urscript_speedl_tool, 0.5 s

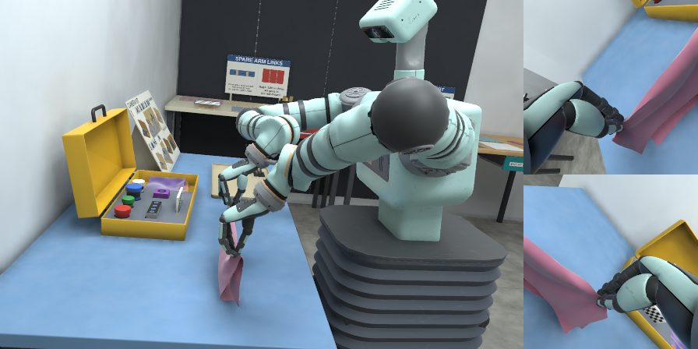R -34 356 960, 0 100 0, -100 0 -9, 0, tips 14 33 105, 20 41 105, 3 38 105. L -12 376 770, 1 100 0, 100 -1 9, 0, tips 13 -34 105, 19 -43 106, 3 -40 105. Base. Camera 488, 3 28 96, 99 -11 0

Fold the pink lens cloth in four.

speedl(in_tool([-0.022, -0.003, 0.001, 0.00, 0.00, 0.00]), a=5) # right
rq_move(255) # right
set_thumb([0.000, 0.000, 0.000]) # right
set_index([0.000, 0.000, 0.000]) # right
set_middle([0.000, 0.000, 0.000]) # right
speedl(in_tool([0.022, 0.012, 0.003, 0.02, 0.00, 0.00]), a=5) # left
rq_move(255) # left
set_thumb([0.000, 0.000, 0.000]) # left
set_index([0.000, 0.000, 0.000]) # left
set_middle([0.000, 0.000, 0.000]) # left
set_base([0.000, 0.000, 0.000])
